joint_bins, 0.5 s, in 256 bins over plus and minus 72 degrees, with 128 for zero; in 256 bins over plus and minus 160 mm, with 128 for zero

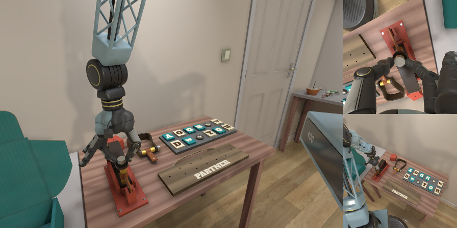R joints -9 40 -12 111 15 30 -41, 677 -9 155, 0 0 -100, 89 45 0, 24, tips 0 -25 177, 30 113 167, 0 22 180, -30 124 158. Torso joints 572. Camera 335 353 497, 36 -85 -38, -92 -38 -2

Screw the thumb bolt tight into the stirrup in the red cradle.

128 128 128 128 128 128 128 14 128 135 125 128 130 127 128 128 128 128 129 127 128
